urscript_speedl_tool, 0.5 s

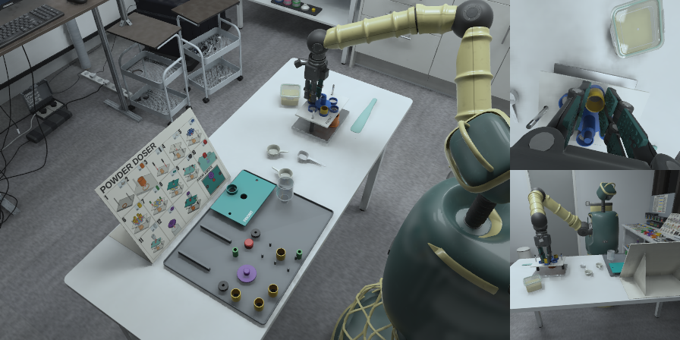R 218 1062 1347, -1 100 0, 61 0 79, 25. Base. Camera 1185, -1 75 67, 100 1 0

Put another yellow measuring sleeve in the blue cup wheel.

speedl(in_tool([-0.001, 0.000, 0.014, 0.00, 0.00, 0.00]), a=5)
rq_move(219)
set_base([0.000, 0.000, 0.000])
